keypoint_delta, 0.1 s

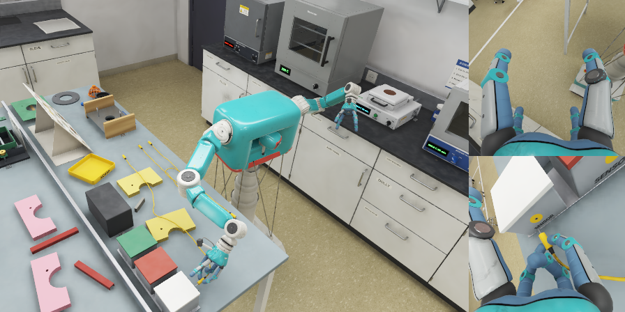R -17 1163 757, -50 68 -53, 46 73 50, 67, tips 0 -98 105, 10 0 124, 0 -17 79, -11 0 124. L 697 1025 1651, -18 62 -76, -91 -40 -11, 126, tips 0 73 123, 73 0 123, 0 -73 123, -73 0 123. Base. Camera 1214, 5 61 79, 100 -8 0

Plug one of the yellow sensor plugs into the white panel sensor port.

R503497492486501515494501508i490500495m500500500r509500495 L500500500 B500500500
